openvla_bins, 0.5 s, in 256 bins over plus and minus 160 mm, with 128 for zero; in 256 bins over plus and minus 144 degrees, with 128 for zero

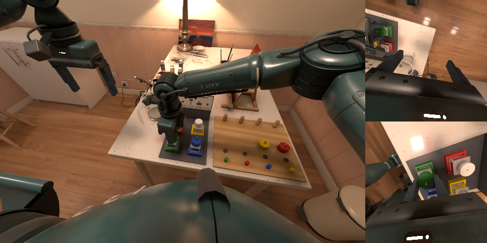R -37 54 500, 0 68 74, 26 -71 65, 38. L -252 -93 384, 0 67 74, -99 -12 11, 110. Base. Camera 492, 0 -67 -74

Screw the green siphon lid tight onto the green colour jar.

128 128 128 128 163 167 70 128 128 128 128 128 128 255 128 128 128
